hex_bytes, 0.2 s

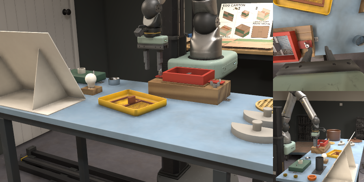R 54 293 1351, 0 100 0, -85 0 53, 44. Base. Camera 385, -1 28 96, 100 4 0

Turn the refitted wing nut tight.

7D976F8018008008009A3800800800
